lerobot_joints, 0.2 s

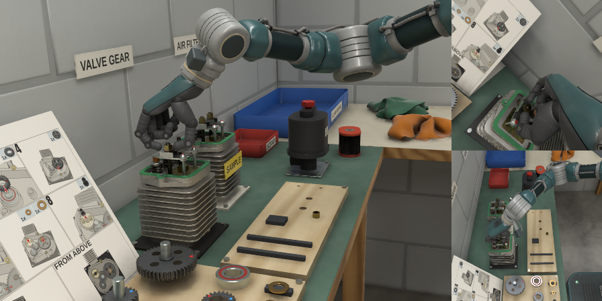R joints 64 28 -66 96 40 -78 50, 615 -12 993, -1 0 -100, 98 18 -1, 10, tips 18 29 106, 18 65 108, 7 43 74, -10 40 66, -22 39 59. Torso joints 756. Base. Camera 176 746 1240, 38 -88 -28, -92 -39 -5
{"j1.pos": 64.4, "j2.pos": 28.0, "j3.pos": -66.5, "j4.pos": 95.6, "j5.pos": 40.2, "j6.pos": -78.1, "j7.pos": 49.8, "grip.pos": 10, "thumb_x.pos": 17.8, "thumb_y.pos": 29.4, "thumb_z.pos": 106.3, "index_x.pos": 17.5, "index_y.pos": 65.0, "index_z.pos": 107.6, "middle_x.pos": 6.5, "middle_y.pos": 43.4, "middle_z.pos": 73.6, "ring_x.pos": -9.9, "ring_y.pos": 40.5, "ring_z.pos": 65.6, "little_x.pos": -21.5, "little_y.pos": 39.4, "little_z.pos": 59.1, "t1.pos": 755.8, "forward.pos": 0.0, "left.pos": 0.0, "turn_left.pos": 0.0}

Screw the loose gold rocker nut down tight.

{"j1.pos": 64.4, "j2.pos": 30.3, "j3.pos": -65.7, "j4.pos": 94.1, "j5.pos": 48.5, "j6.pos": -70.2, "j7.pos": 34.4, "grip.pos": 10, "thumb_x.pos": 17.8, "thumb_y.pos": 29.3, "thumb_z.pos": 106.3, "index_x.pos": 17.5, "index_y.pos": 65.2, "index_z.pos": 107.6, "middle_x.pos": 6.5, "middle_y.pos": 43.3, "middle_z.pos": 73.4, "ring_x.pos": -9.9, "ring_y.pos": 40.5, "ring_z.pos": 65.8, "little_x.pos": -21.3, "little_y.pos": 39.4, "little_z.pos": 59.1, "t1.pos": 755.8, "forward.pos": 0.0, "left.pos": 0.1, "turn_left.pos": 0.0}
